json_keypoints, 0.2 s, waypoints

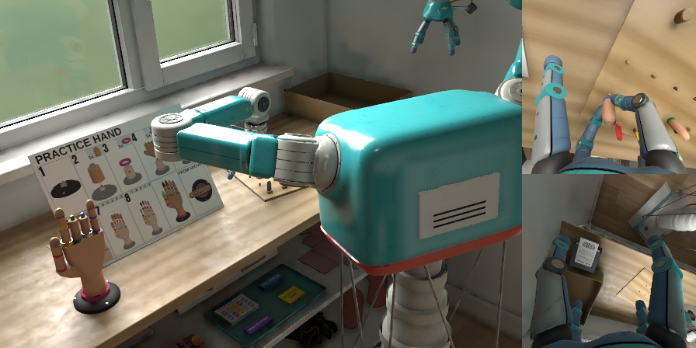R 438 -324 328, 0 0 -100, 0 100 0, 126, tips 0 -73 123, 72 0 123, 0 72 123, -72 0 123. L 450 230 48, 1 0 -100, 99 -16 1, 11, tips 0 12 122, 82 0 119, 0 -12 122, -80 0 120. Base. Camera -935 692 797, 84 -28 -46, -35 -93 -7
{"right": {"points": [438.0, -324.0, 447.9, 437.8, -397.0, 327.9, 437.8, -250.9, 328.0], "thumb": [0.0, -72.6, 123.2], "index": [72.4, 0.0, 123.3], "middle": [0.0, 72.4, 123.3], "ring": [-72.4, 0.0, 123.3]}, "left": {"points": [448.8, 229.2, 167.8, 464.7, 227.2, 47.9, 434.5, 232.2, 47.7], "thumb": [0.0, 12.1, 121.9], "index": [81.9, 0.0, 119.4], "middle": [0.0, -12.0, 122.3], "ring": [-79.9, 0.0, 119.9]}, "base": [0.0, 0.0, 0.000]}

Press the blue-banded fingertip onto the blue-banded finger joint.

{"left": {"points": [448.8, 229.8, 179.4, 459.5, 228.7, 59.4, 439.7, 231.9, 59.3], "thumb": [0.0, -3.1, 112.6], "index": [82.1, 0.0, 119.6], "middle": [0.0, 10.8, 107.6], "ring": [-77.6, 0.0, 121.1]}, "base": [0.0, 0.1, 0.000]}
